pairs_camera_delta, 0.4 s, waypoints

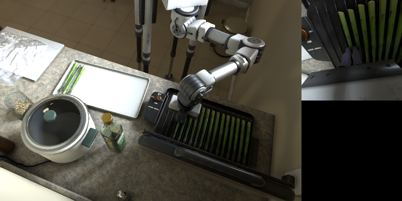R 120 76 836, -5 53 85, 94 32 -14, 9. Base. Camera 1756, 3 -49 -87

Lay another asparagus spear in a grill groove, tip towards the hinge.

position x=+0 y=+1 z=+2 grip=+4 | base forward=+0 left=+0 turn_left=+0.0
